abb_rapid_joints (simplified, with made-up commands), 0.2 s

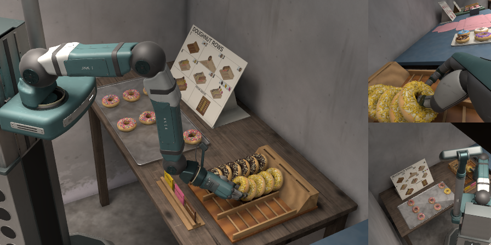R joints -4 71 103 -58 68, 675 78 858, 58 60 -55, 72 -69 1, 11, tips 15 28 124, 15 65 125, 7 45 65. Torso joints 753. Base. Camera 836 -1046 1903, -25 78 -57, 95 31 1
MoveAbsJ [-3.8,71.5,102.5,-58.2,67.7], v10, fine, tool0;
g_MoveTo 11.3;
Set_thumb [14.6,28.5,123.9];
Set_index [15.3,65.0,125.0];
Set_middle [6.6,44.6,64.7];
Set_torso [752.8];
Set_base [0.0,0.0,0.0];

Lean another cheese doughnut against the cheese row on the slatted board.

MoveAbsJ [-3.7,73.4,101.1,-57.8,69.3], v80, fine, tool0;
g_MoveTo 0.0;
Set_thumb [15.6,35.3,122.2];
Set_index [16.1,58.6,123.4];
